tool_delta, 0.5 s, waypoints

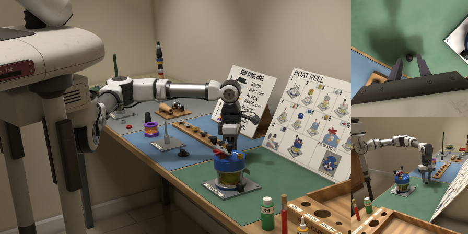R 137 716 1718, -1 100 0, -23 -1 -97, 37. Camera 744, -2 31 95, 100 8 0

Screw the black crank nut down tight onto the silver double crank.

R500499514501500500463
